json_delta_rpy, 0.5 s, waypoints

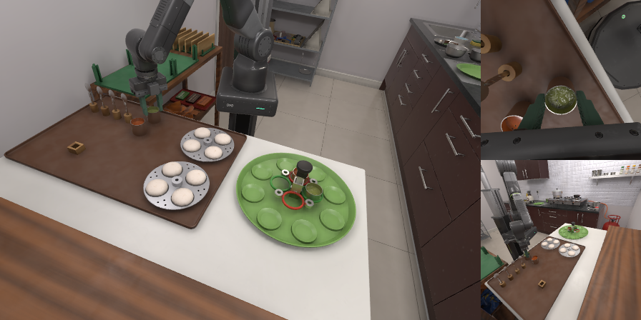R 320 -343 54, 0 0 -100, -68 73 0, 46. Base. Camera 1092 -43 552, -74 4 -67, -4 99 10

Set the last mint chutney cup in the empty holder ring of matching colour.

{"arm": {"position": {"x": 24.1, "y": 37.2, "z": 32.1}, "rotation": {"roll": 0.2, "pitch": 0.1, "yaw": 3.2}, "grip": 0.37}}
